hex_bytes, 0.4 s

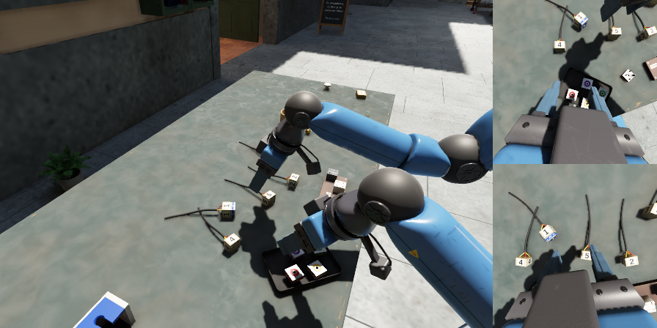R 44 458 574, -33 93 17, 47 1 88, 56. L 104 433 365, -36 84 40, 82 8 57, 56. Camera 550, 1 58 81, 100 -1 0

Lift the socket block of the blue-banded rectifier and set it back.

97B60A8779578544B0689A0A87070E950A7672567F
